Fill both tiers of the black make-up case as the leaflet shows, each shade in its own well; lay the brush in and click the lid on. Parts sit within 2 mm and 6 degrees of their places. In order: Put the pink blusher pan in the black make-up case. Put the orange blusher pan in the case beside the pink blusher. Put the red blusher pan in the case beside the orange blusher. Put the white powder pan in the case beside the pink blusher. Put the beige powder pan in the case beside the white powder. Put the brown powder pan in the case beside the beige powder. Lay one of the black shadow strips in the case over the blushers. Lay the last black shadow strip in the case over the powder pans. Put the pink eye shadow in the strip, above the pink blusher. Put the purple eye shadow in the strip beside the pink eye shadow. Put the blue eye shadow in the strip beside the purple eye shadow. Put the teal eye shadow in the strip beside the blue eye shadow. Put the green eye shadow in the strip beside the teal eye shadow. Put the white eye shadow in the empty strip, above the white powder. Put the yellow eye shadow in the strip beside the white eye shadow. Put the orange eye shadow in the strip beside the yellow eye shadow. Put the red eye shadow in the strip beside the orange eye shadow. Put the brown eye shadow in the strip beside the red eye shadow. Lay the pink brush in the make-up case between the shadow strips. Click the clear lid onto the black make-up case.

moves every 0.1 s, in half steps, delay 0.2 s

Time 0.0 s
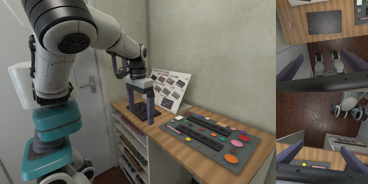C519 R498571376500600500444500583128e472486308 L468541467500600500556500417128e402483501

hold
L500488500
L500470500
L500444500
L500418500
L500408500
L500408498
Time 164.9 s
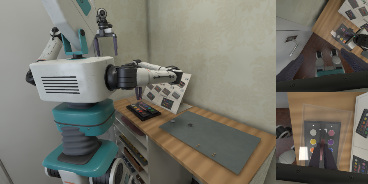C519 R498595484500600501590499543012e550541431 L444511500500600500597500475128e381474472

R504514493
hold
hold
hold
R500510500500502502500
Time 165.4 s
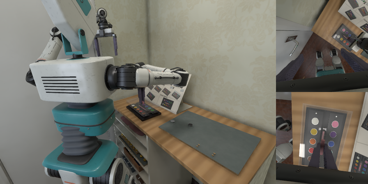C519 R502599477500600500587500550012e554542424 L444511500500600500597500475128e381474472

R500522500499502504500
R498524500
R498520500500500502500
R498514500
R500510500
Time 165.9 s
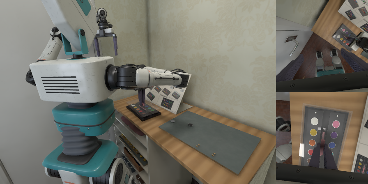C519 R501604477498600500587502549012e554544423 L444511500500600500597500475128e381474472

R502506500
R503502497
R503500497
R502500500
R502502500499500496500
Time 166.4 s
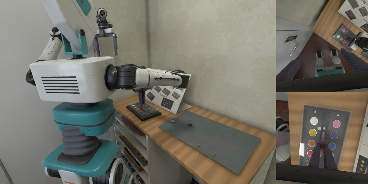C519 R502606477498600500587502549012e555545422 L444511500500600500597500475128e381474472

R500506500
R500510500499500496500
R500512500
R500516500
R500522500
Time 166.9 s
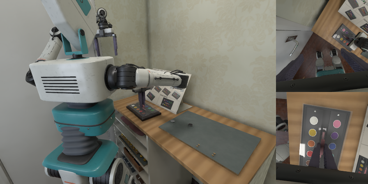C519 R502607477500600500587500549012e554545423 L444511499500600500597500475128e381474472

hold
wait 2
R500510500
R500502500500500500524
R500500500
hold
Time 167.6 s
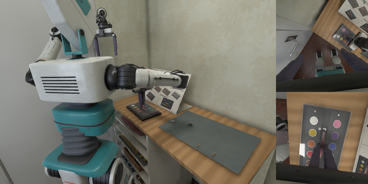C519 R502607477500600500587500549012e554546423 L444511499500600500597500475128e381474472

hold
R500496500
R500480500
R498460500
R495434497
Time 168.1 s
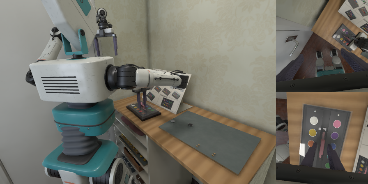C519 R502607477500600500587500549036e554545423 L444511500500600500597500475128e381474472

R493414496
R485410491e498456517
R478416485e499438515
R480438484e498440511
R485462489e499462506
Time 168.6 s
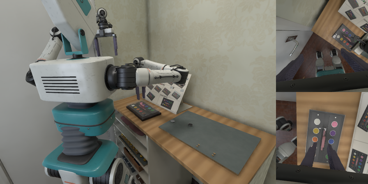C519 R500588476500600501587500549036e554537426 L444511499500600500597500475128e381474472

R491484496e496488507
R498496499
hold
hold
hold
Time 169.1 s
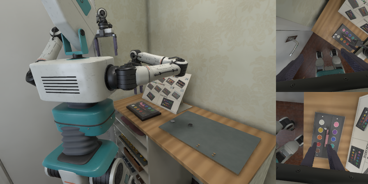C519 R496578474500600500587500549036e553529428 L444511500500600500597500475128e381474472

hold
hold
hold
hold
hold
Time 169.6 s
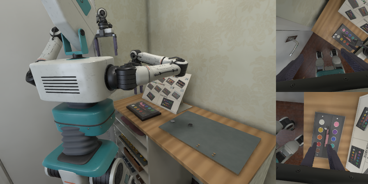C519 R496578474500600500587500549036e553529428 L444511499500600500597500475128e381474472

hold
hold
hold
hold
hold
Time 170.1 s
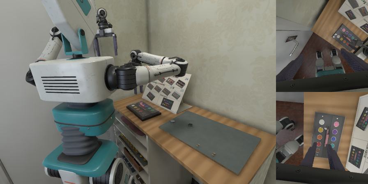C519 R496578474500600500587500549036e553529428 L444511499500600500597500475128e381474472

done
